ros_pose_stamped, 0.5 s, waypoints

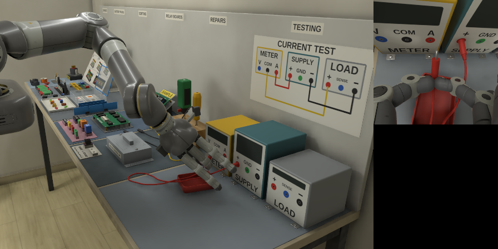R 572 -250 57, 63 -19 -75, -16 -98 11, 0, tips 0 -13 158, 30 112 167, 0 7 161, -30 104 172. Base. Camera 26 -950 509, 53 77 -35, 83 -56 0
pose: {position: {x: 0.5722, y: -0.2500, z: 0.0566}, orientation: {x: 0.934, y: -0.058, z: 0.343, w: 0.079}}
gripper: {position: 0.0000}
thumb: {thumb_x: 0.0000, thumb_y: -0.0134, thumb_z: 0.1580}
index: {index_x: 0.0303, index_y: 0.1124, index_z: 0.1672}
middle: {middle_x: 0.0000, middle_y: 0.0068, middle_z: 0.1607}
ring: {ring_x: -0.0303, ring_y: 0.1041, ring_z: 0.1718}
base: {forward: 0.0000, left: 0.0000, turn_left: 0.000}

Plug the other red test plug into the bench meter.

pose: {position: {x: 0.5821, y: -0.2479, z: 0.0435}, orientation: {x: 0.935, y: -0.047, z: 0.344, w: 0.073}}
thumb: {thumb_x: 0.0000, thumb_y: -0.0043, thumb_z: 0.1531}
index: {index_x: 0.0303, index_y: 0.1076, index_z: 0.1702}
middle: {middle_x: 0.0000, middle_y: -0.0082, middle_z: 0.1518}
ring: {ring_x: -0.0303, ring_y: 0.0949, ring_z: 0.1759}
base: {forward: 0.0002, left: 0.0000, turn_left: 0.000}
